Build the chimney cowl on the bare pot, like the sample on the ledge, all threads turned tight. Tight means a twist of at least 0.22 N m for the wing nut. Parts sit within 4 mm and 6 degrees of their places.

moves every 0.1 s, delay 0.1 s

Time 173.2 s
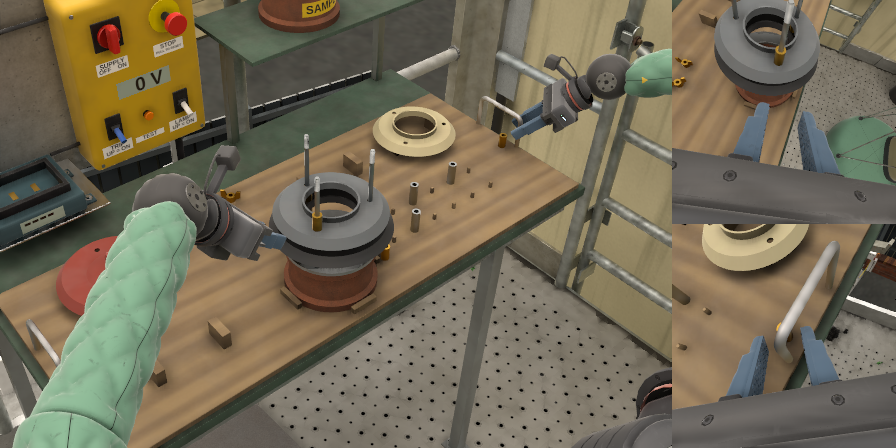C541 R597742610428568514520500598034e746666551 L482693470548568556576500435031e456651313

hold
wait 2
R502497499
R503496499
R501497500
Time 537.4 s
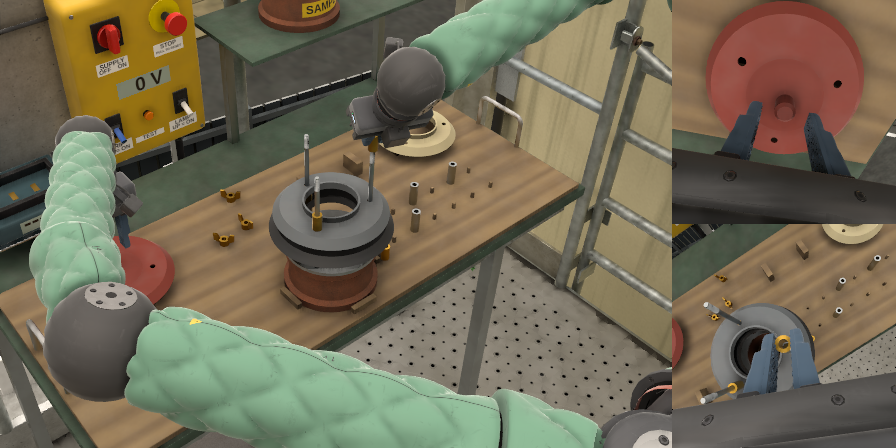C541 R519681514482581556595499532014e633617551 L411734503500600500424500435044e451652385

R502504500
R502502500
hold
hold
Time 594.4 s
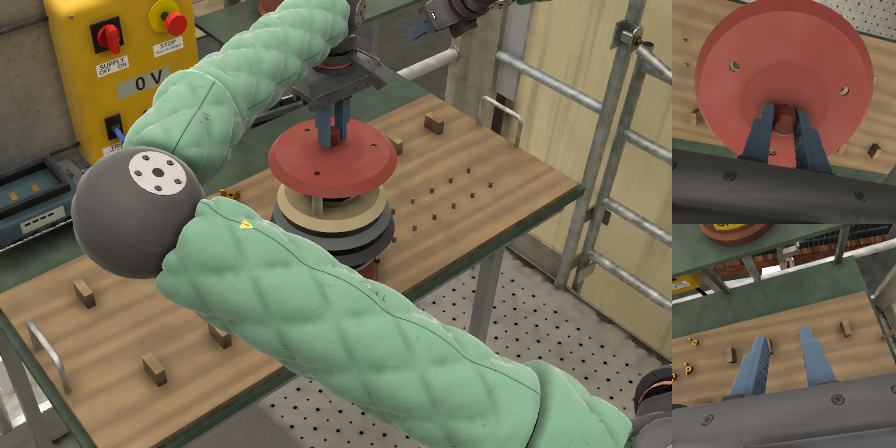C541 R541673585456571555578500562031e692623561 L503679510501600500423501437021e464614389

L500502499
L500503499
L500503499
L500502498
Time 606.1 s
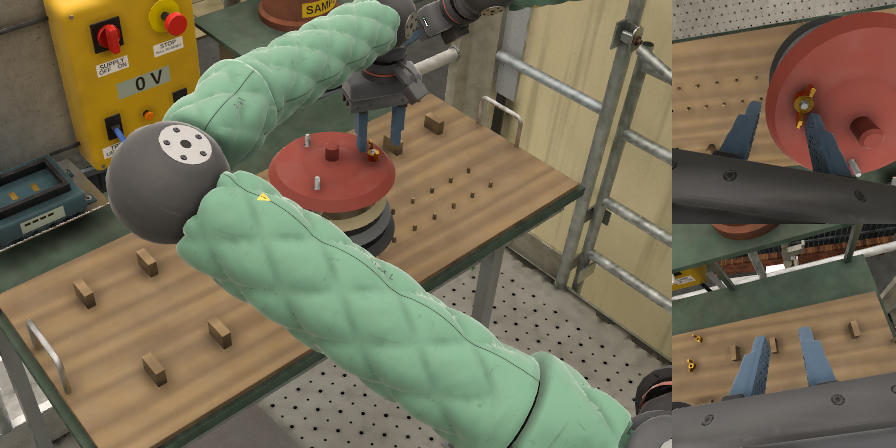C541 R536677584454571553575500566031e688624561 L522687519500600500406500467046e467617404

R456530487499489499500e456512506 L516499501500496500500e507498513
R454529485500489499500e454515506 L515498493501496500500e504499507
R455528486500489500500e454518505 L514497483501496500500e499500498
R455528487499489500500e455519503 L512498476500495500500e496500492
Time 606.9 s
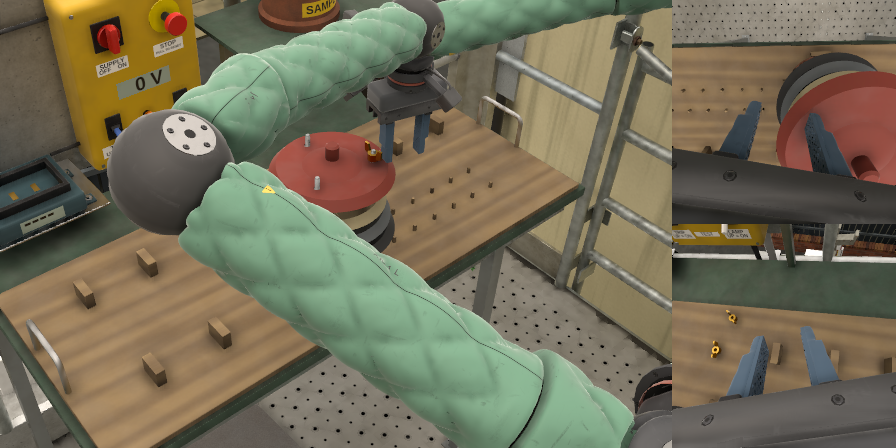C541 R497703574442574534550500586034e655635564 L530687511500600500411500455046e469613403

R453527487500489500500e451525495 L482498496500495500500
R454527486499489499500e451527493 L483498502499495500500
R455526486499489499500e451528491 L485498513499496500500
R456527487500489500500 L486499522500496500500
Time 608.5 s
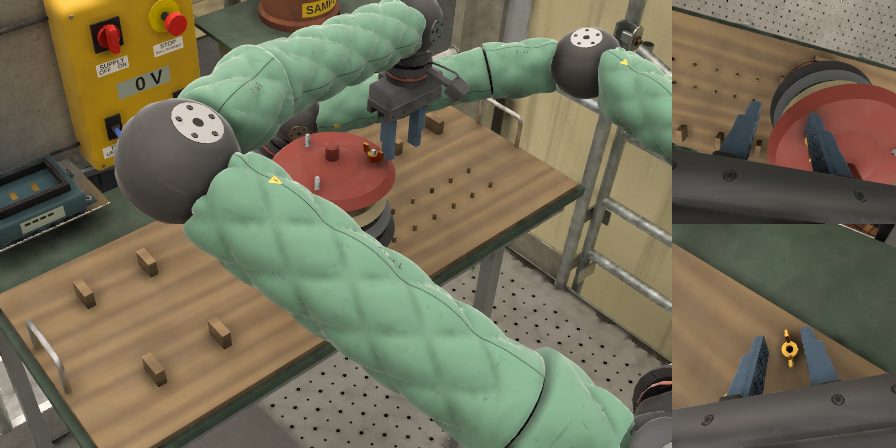C541 R452744562436577506509500600034e610669555 L530686514500600500425500434045e471611404

L485499492500496500500
L484498499500495500500
L481498509500495500500
L480499518499496500500
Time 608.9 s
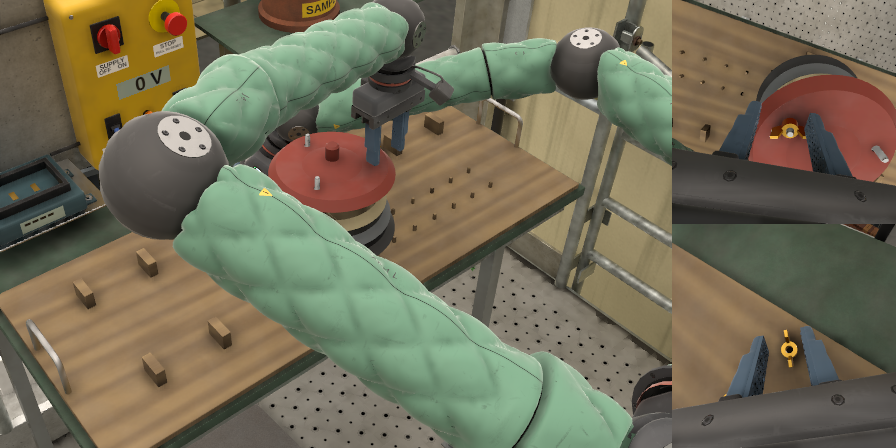C541 R452744562436577506509500600034e610669554 L523687512500600500430500429046e469611399

L486499520499496500500e503507518
L496499518500496500500
L506498516501496501500
L512498514500496501500
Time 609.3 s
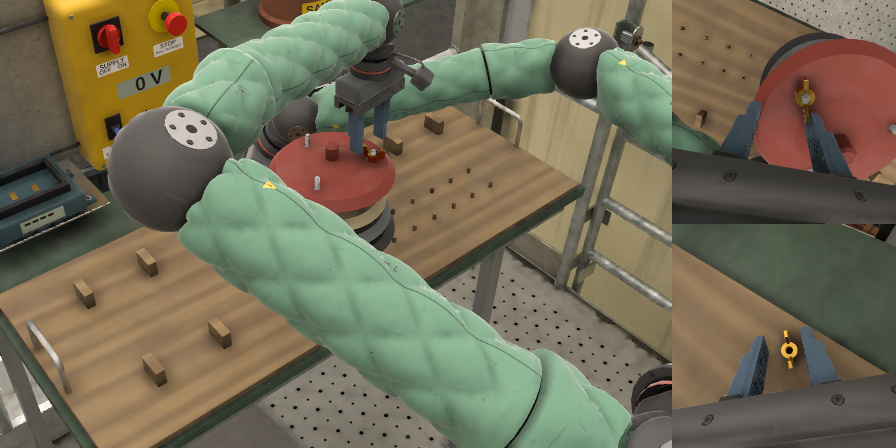C541 R452744562436577506509500600034e610669554 L517687520501600500434500424046e469612403

L516498510500495500500
L517498504500495500500
L521499494501496500500e505498508
L523498486501496500500
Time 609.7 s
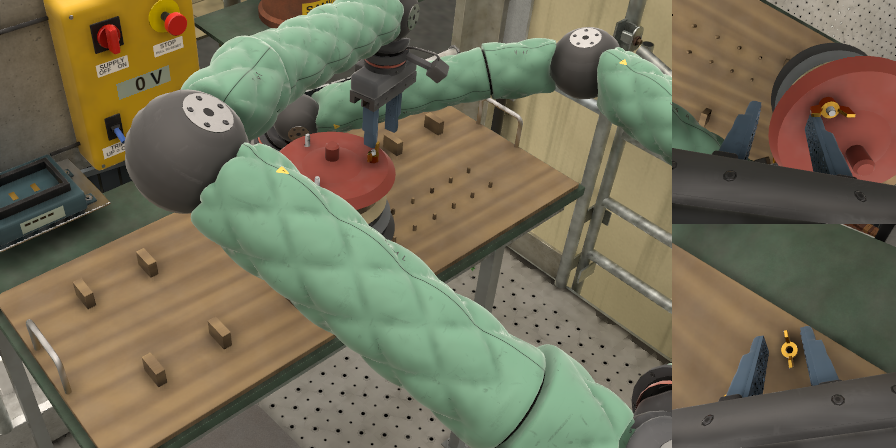C541 R452744562436577506509500600034e610669554 L523687523500600499440500420046e472611409

L518498482500495500500
L508498483500495500500
L497499484500496500500
L491499484500496500500
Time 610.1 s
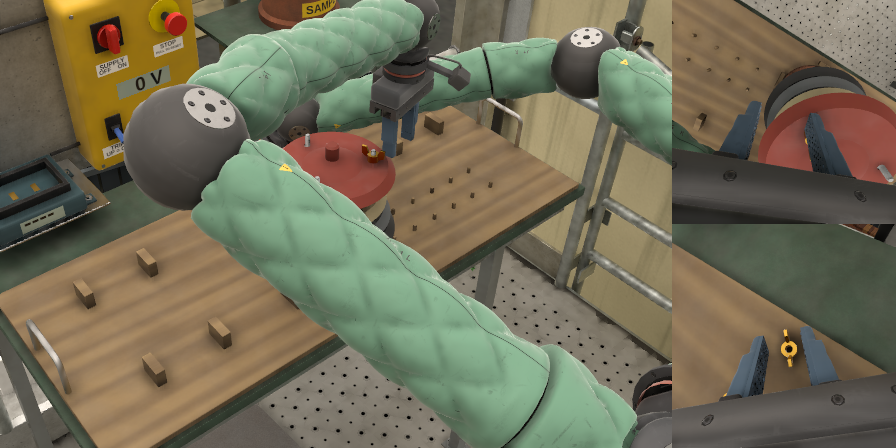C541 R452744562436577506509500600034e611669555 L529687516500600500445500417045e473608406

L488499488499495500500
L485499494499495500500e495505496
L480499504500496500500e497506501
L476499512500496500500
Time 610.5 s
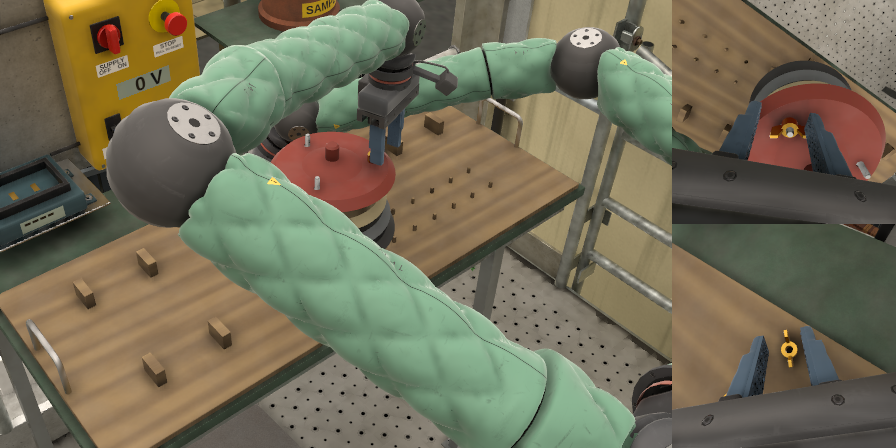C541 R452744562436577506509500600034e610669555 L523687513500600500451500413046e470608400

L480499516500495500500
L490499515500496500500
L498498508
hold
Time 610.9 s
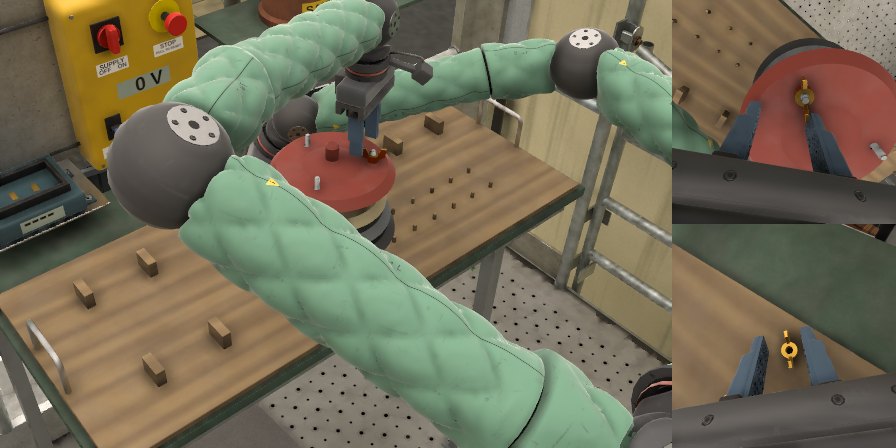C541 R452745562436577506509500600034e610669554 L515687519501600500456500410046e470610402

hold
L502498500
hold
hold
R502499500
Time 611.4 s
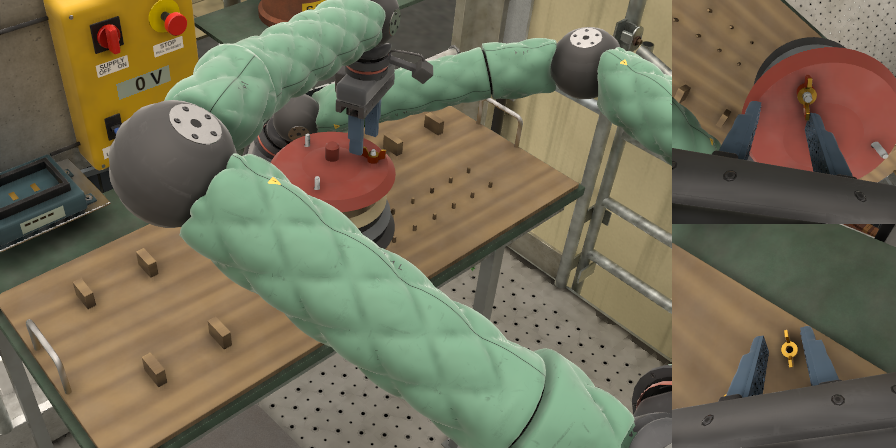C541 R452744562436577506509500600034e610669554 L516687519500600500456500410046e470610402

R503498501
R503498501
hold
hold
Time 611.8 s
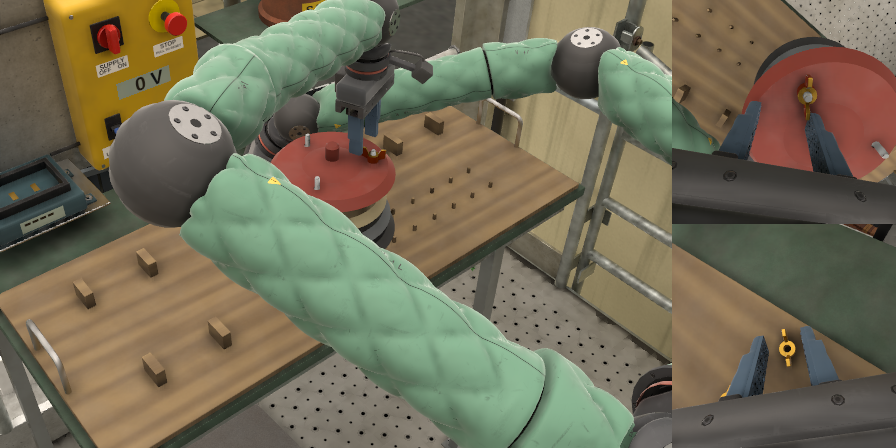C541 R452744562436577506509500600034e611669555 L515687519500600500456500410046e470610402

L506499508500499500500
L510499515
L514499514e509502523
L517498508
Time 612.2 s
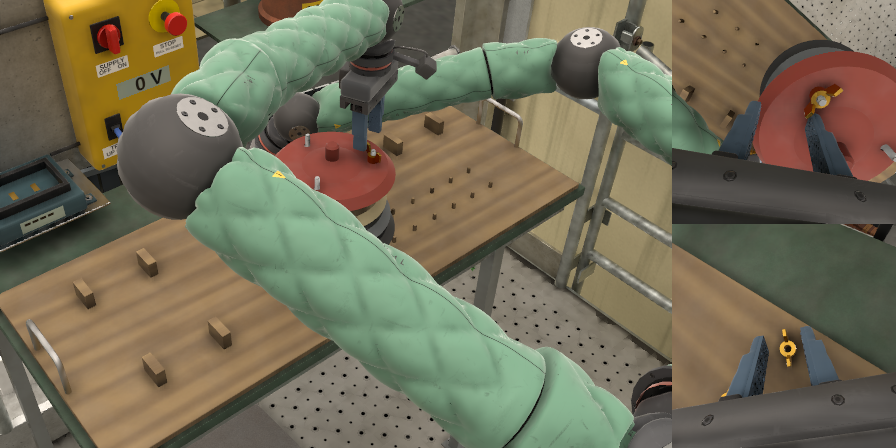C541 R452744562436577506509500600034e611669555 L518687523501600500456500410046e472610406

L523498497
L527498489
L522498485
L512498484500500500500
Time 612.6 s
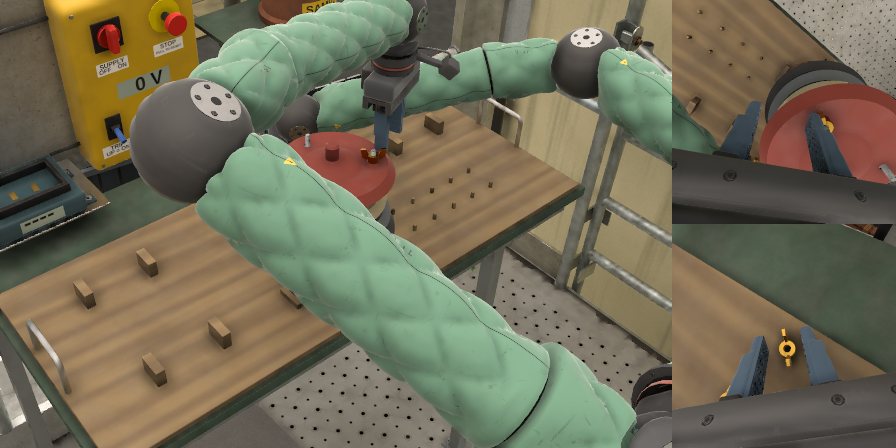C541 R452744562436577506509500600034e611669555 L527687521500600500456500410046e474608408

L501499482
L493499482e493504489
L488499485
L486498492
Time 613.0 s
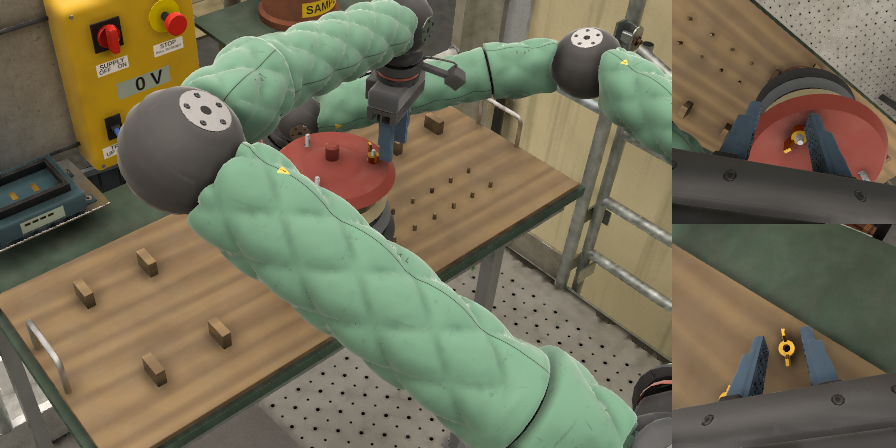C541 R452744562436577506509500600034e611669555 L526687514500600500456500410045e472607403

L480498502
L476499510
L481499514
L490500513e502507514
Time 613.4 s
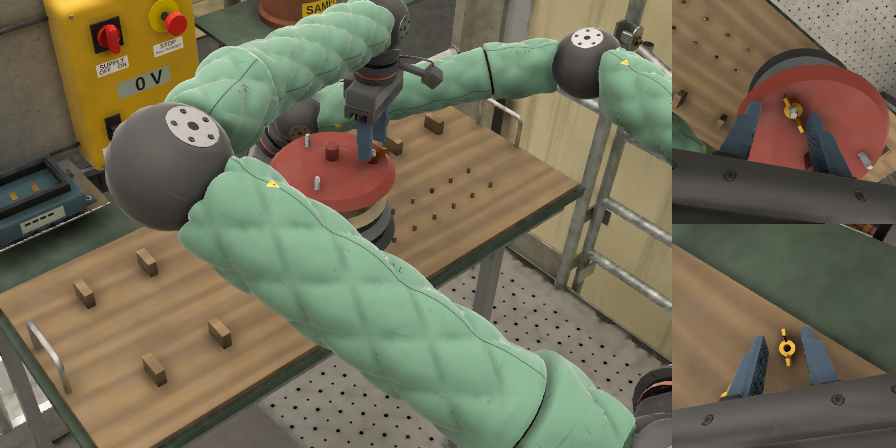C541 R452744562436577506509500600034e611669555 L517687516501600500456500410046e470609400

L499500502
L505500489
L509501483
L511503485
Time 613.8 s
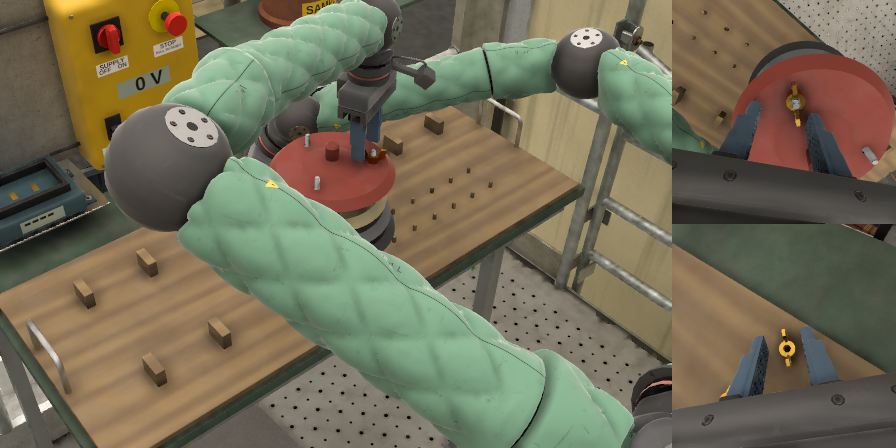C541 R452744562436577506509500600034e611669555 L517687515500600500456500410046e470609400

L507502492
hold
L502499500
L502499500500500500460
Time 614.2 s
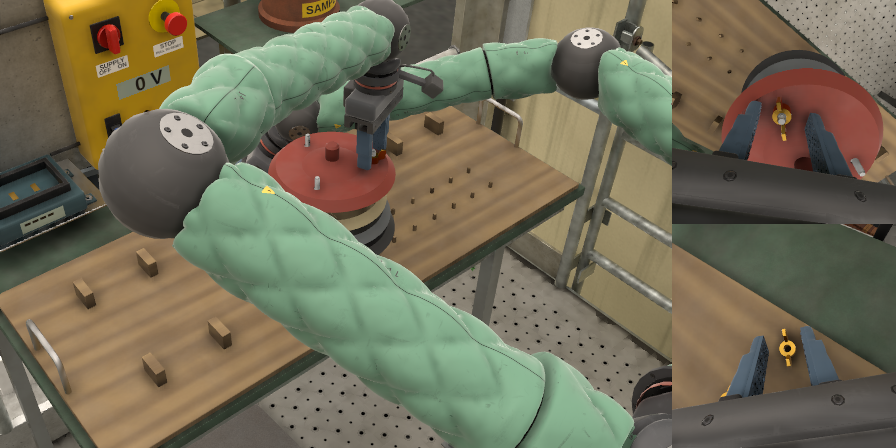C541 R452744562436577506509500600034e611669555 L519689512500600500456500410046e469610398

L502498500500500500460
L502498499500500500460
L502499499500500500460
L501499500500500500478
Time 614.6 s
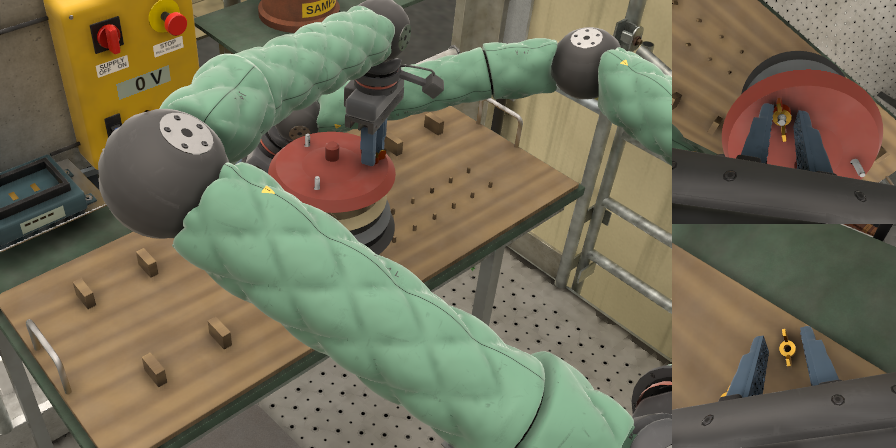C541 R452744562436577506509500600034e611669555 L519688512500600500456500410016e469610398

hold
L500499499500512500500e498507507
L500499499500533500500
L500499499500548500500e491522507
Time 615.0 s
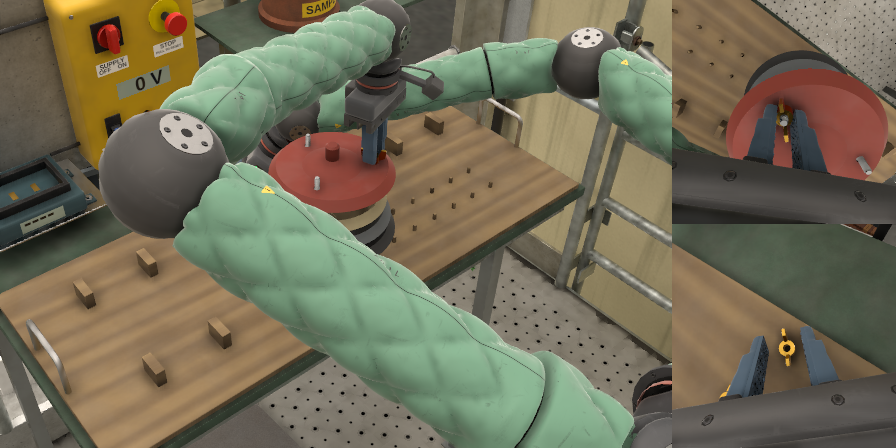C541 R452744562436577506509500600034e611669555 L519689512501600500445500416016e469610398

L500499499500553500500
L500499499500553500500e492523508
L500499499500554500500
L500499499501554500500e492522506
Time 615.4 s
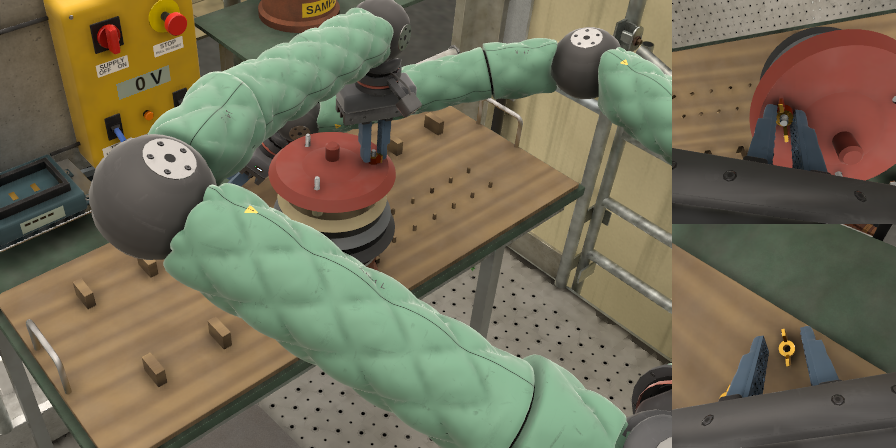C541 R452744562436577506509500600034e611669555 L519689512501600500402501479016e465617399

L500498499501554500500
L500498499500552501500e494520507
L500498499500548501500
L500498499500541500500e497515506
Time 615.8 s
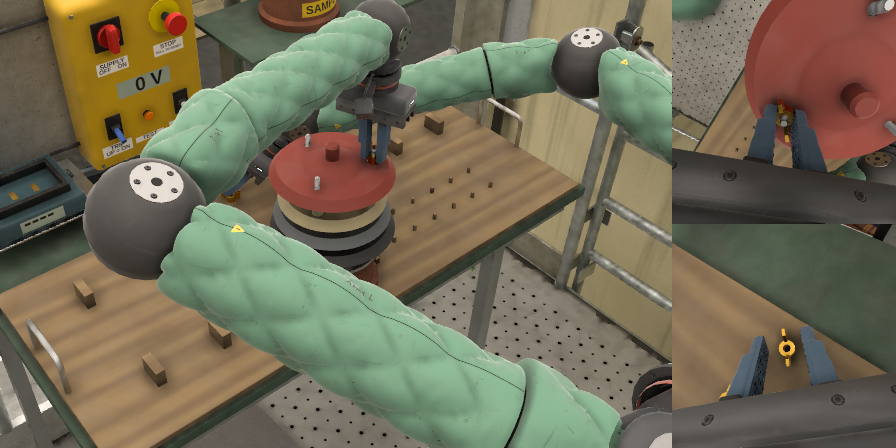C541 R452744562436577506509500600034e611669555 L519689512501600500411501545016e462625400

L500498499500534500500
L500498499500522501500
L500498499500511501500
hold
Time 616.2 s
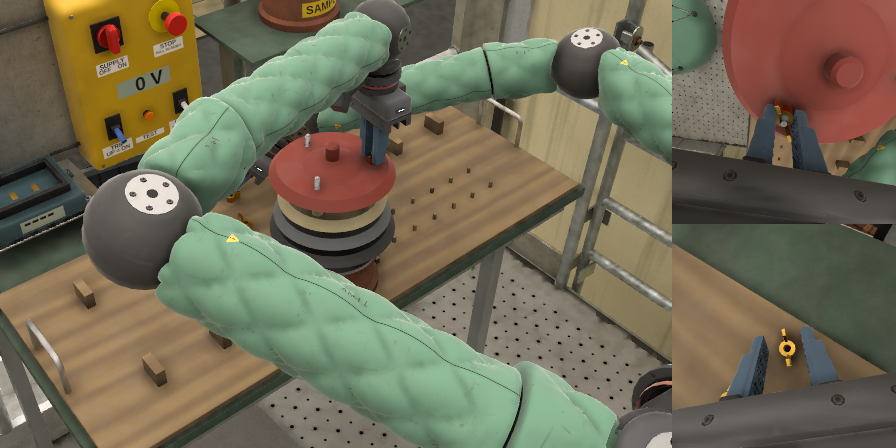C541 R452744562436577506509500600034e611669555 L519689512500600500441500581016e461628400

L500498499500503500500
hold
hold
L501499499500500500500
hold
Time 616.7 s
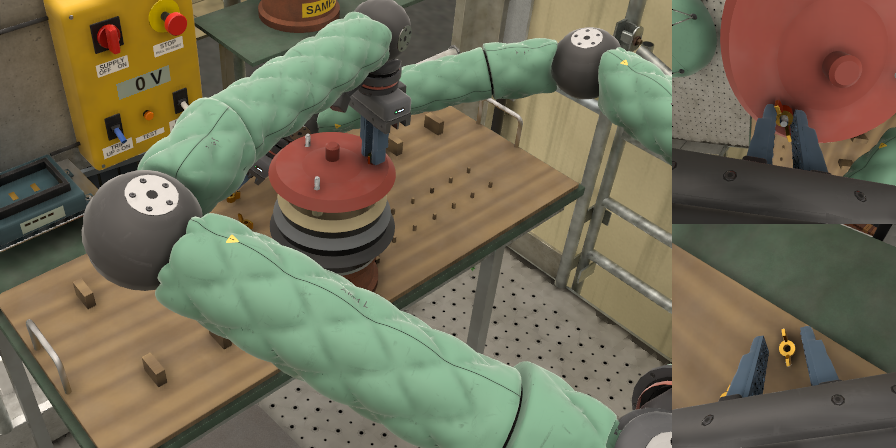C541 R452744562436577506509500600034e611669555 L519689512500600500442500582016e461629400

hold
hold
L501499499500500500530
hold
hold
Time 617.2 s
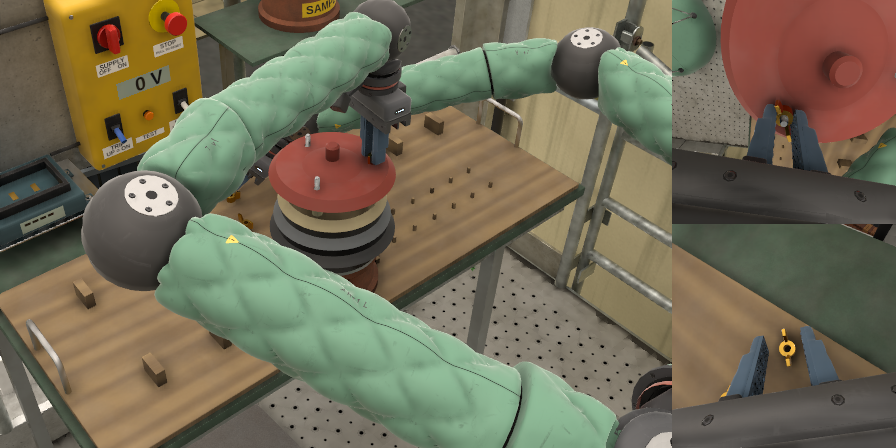C541 R452744562436577506509500600034e611669555 L519689512500600500442500581020e461629400

hold
hold
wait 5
L503498501500501500500
L504498501500502500500
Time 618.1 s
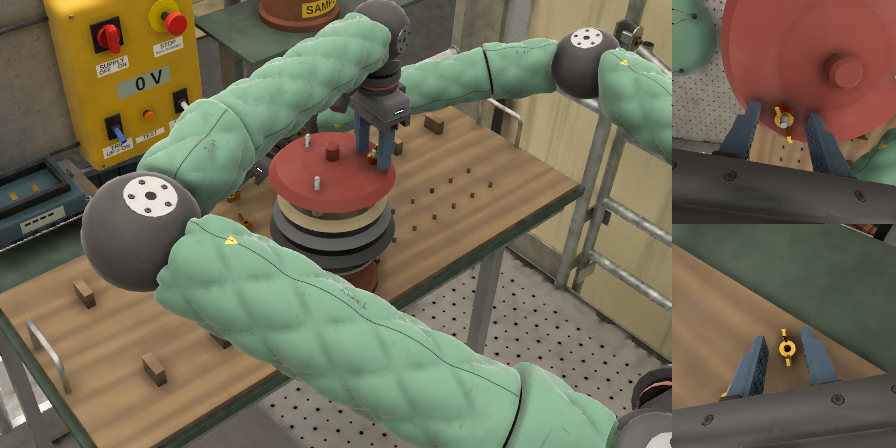C541 R452744562436577506509500600034e611669555 L519689512501600500442500582046e461629400

hold
hold
hold
R502506499
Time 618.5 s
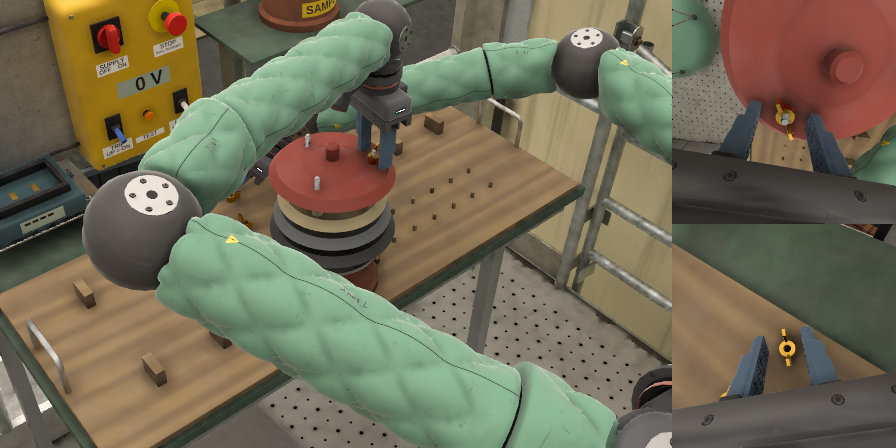C541 R452744562436577506509500600034e611669555 L520689512501600500444500583046e461629400

R502513499
R502515499
R501510499
R501504499
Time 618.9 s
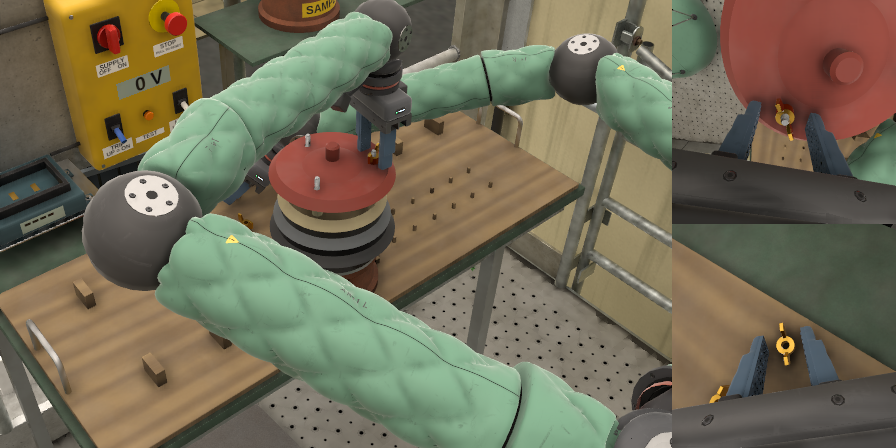C541 R453749562436577506509500600034e610672555 L520689512501600500444500583046e461629400

hold
hold
R502498500501500501466
hold
R501498500500500500500
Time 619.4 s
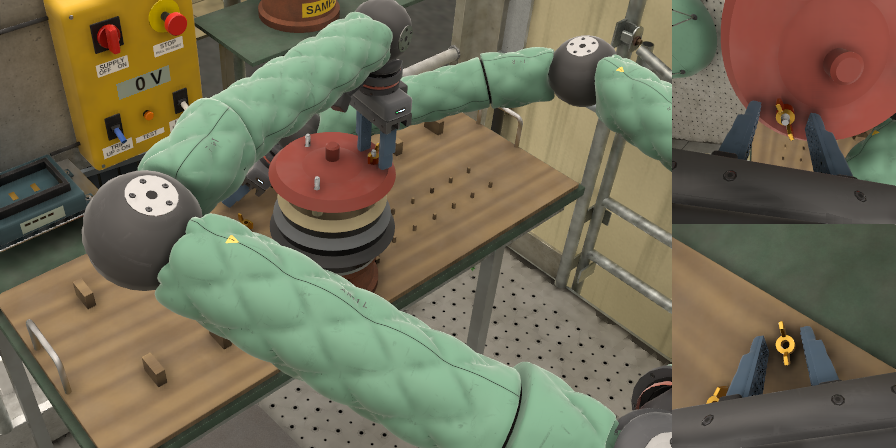C541 R452751562436577506509500600034e610673554 L520689512501600500444500583046e461629400

hold
hold
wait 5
R502497499
hold
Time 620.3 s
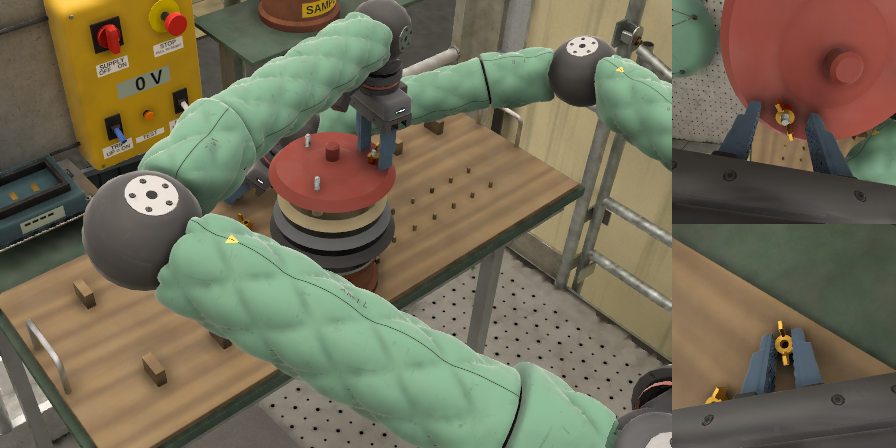C541 R452751562436576506509500600017e610673554 L520689512501600500444500583046e461629400

hold
hold
R502486499500498500500 L501488500
R504472497500495500500 L500477499
R509459492500491500500 L496472494500502501500
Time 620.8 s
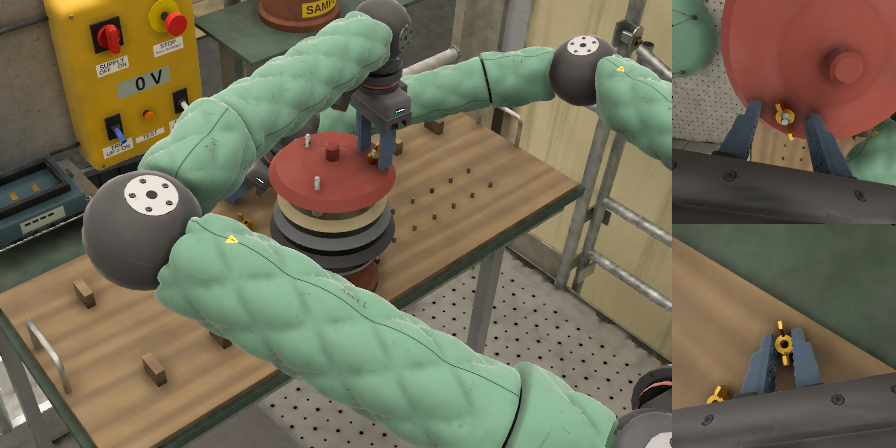C541 R453749562436577505508500600017e611672555 L519687512501600500444500583046e461628400

R514454486500487500500 L490474487500505501500e498496489
R517451482500485500500 L480481476500508500500e492502476
R519452480500485500500 L470489466500510500500e487508465
R520454479499485500500 L465498461500511500500e485514460
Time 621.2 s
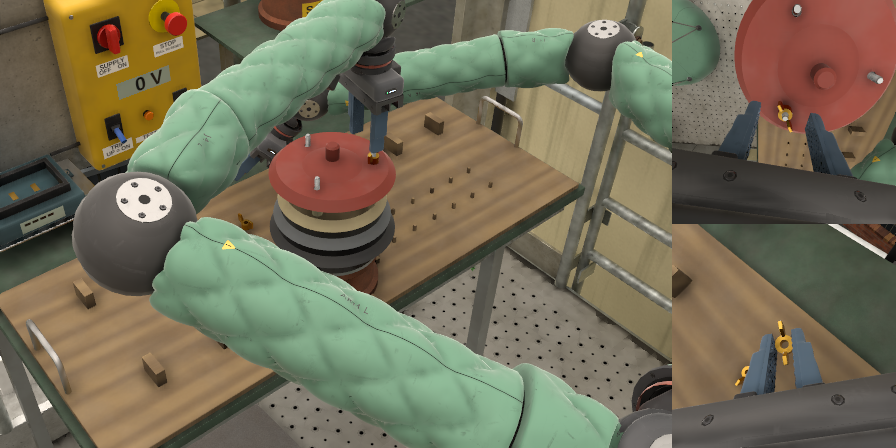C541 R457731557436577495491499600017e618666558 L515677507500600500449500586046e460625393

R521455478499485500500 L465505460500511500500
R522455479500485500500 L466513462499511500500
R522455478500484500500 L469517463499511500500e488523462
R524455477500484500500 L470522463500511500500e490524461
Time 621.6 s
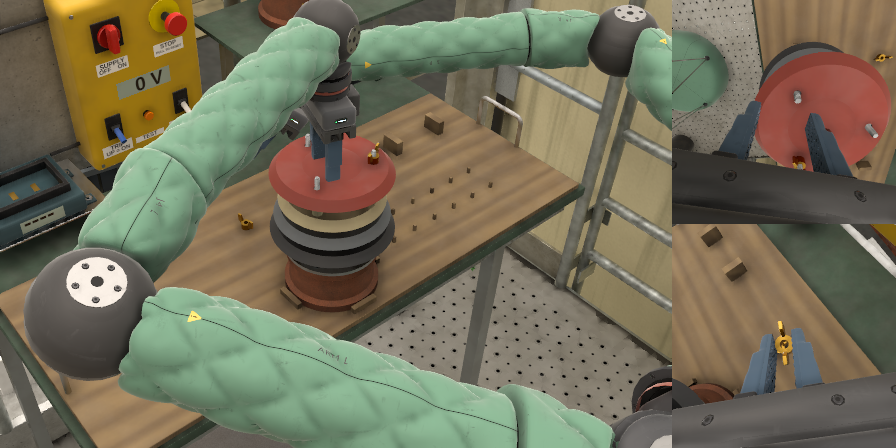C541 R466712548438577481470499595017e627662562 L499679490500600500464500593046e454632373

R525457476499484500500 L471523464500511501500e492524463
R526457475499484500500 L472524465500511501500e494524464
R527459474499484500500 L474522468500510500500e496522467
R529462472500484500500 L480517474500508500500e498517475
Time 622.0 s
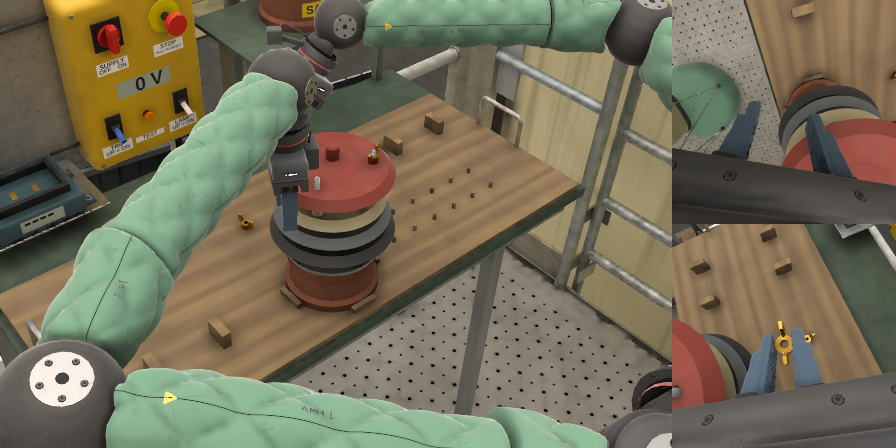C541 R476694538444576467449499586017e633658564 L486690475500600500480500598046e450641353

R530467471500484500500 L487509483500505500500
R531476471500485499500e504498501 L494503491
R528489474499488499500e505503502 L499499498499501501500
R519498482499491500500 L501498500
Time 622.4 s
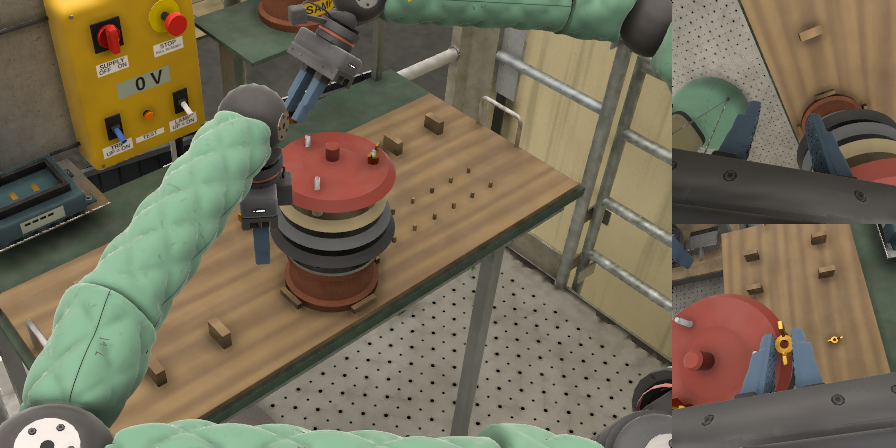C541 R488680526453577456431499572017e639654565 L479695466501600501489499599046e450646343

R510506491500495500500
R503507496
hold
hold
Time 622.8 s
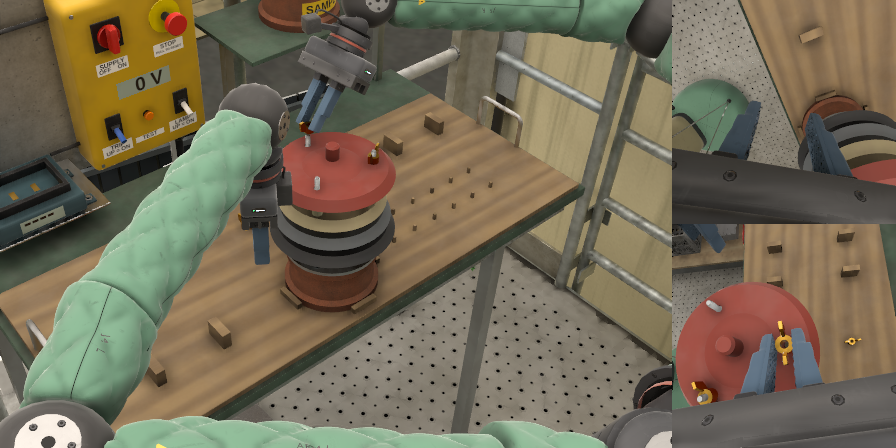C541 R493682521457577452425499566017e641656566 L479696466500600500489500599046e450646344

hold
hold
hold
R502499501
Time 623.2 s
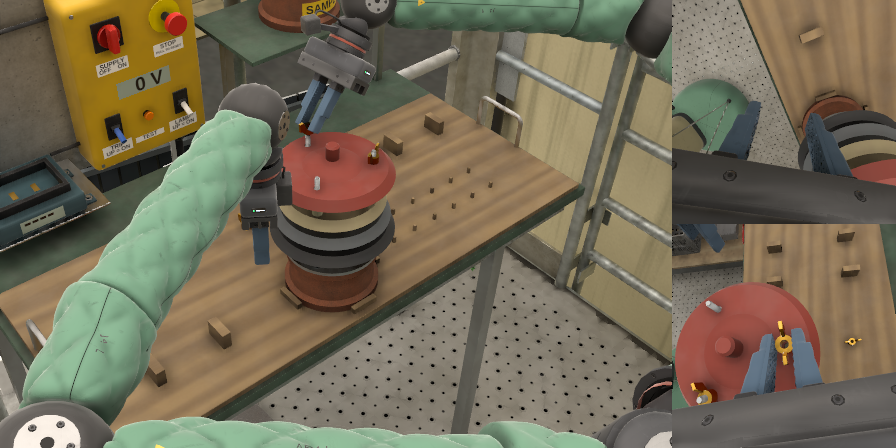C541 R493682521457577452425499566017e641656566 L479695466500600500489500599046e450645344

hold
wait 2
R501500499
R500502499499500500500
R500504499
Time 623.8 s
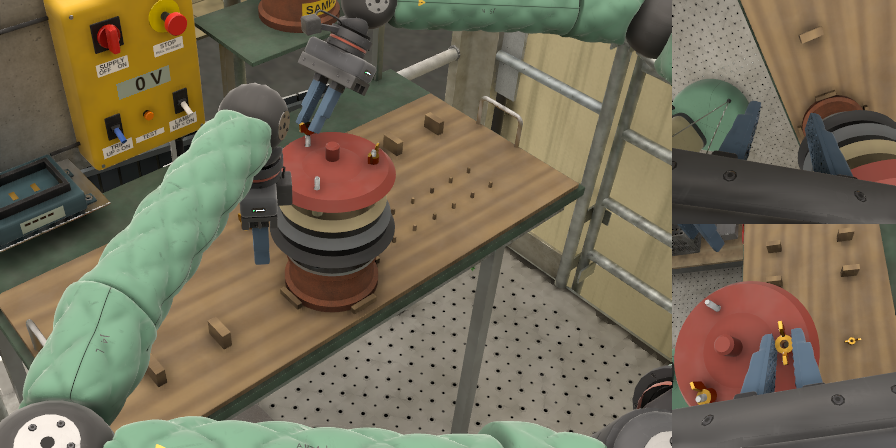C541 R493682521457577452425499566017e641656566 L479695466500600500489500599046e450645344

R501504500
R502504500
R502504500
R502504500
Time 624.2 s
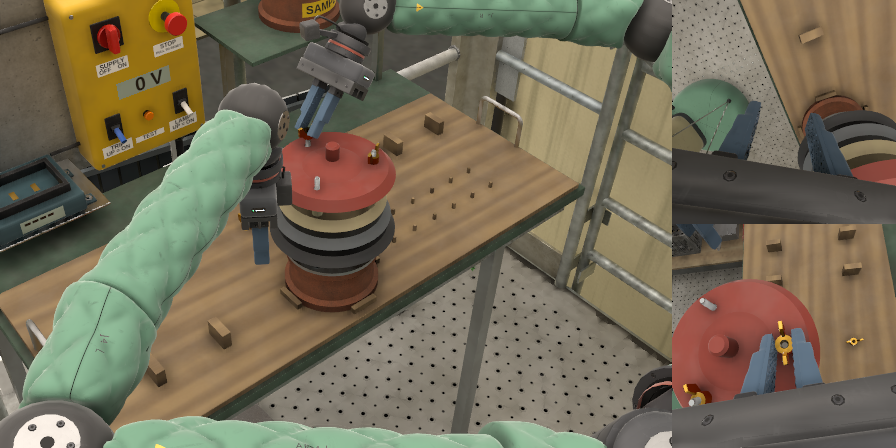C541 R493684521457576451425500566017e641658566 L479695466500600500489500599046e450645344

R501504500
R501504500
R502504500
R502502500
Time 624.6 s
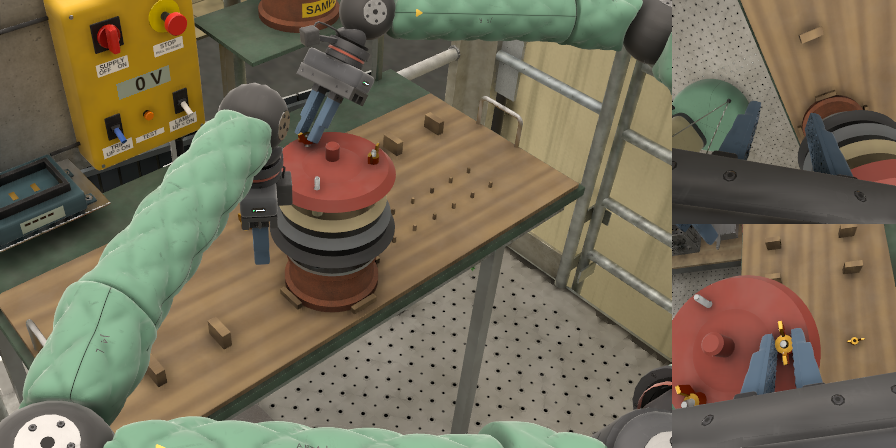C541 R493687521458576451425500566017e641659566 L479695466500600500489500599046e450645344

hold
hold
R502499500
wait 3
R502499500500500500529
hold
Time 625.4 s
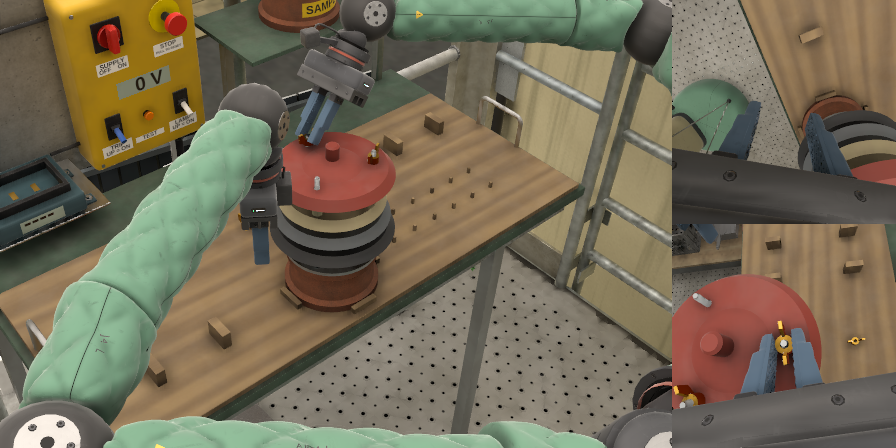C541 R493687521457576451425500566017e641659566 L479695466500600500489500599046e450645344

hold
hold
R501498499502500499500
R501498500507500495500
